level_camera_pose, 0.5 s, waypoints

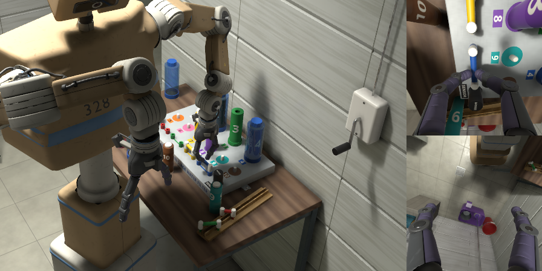R -91 905 943, 0 100 0, 61 0 80, 126, tips 0 -74 146, 0 74 147. L 57 1315 1580, 0 100 0, 83 0 56, 4, tips 0 9 146, 0 -11 146. Base. Camera 1410, 2 61 79, 100 -4 0
R477726486500600500561500580126t500500500i500500500 L514829645500600500583500556004t500500500i500500500 B500500500

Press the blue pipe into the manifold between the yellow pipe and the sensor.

L514831645500600500583500556000t500493498i500509498
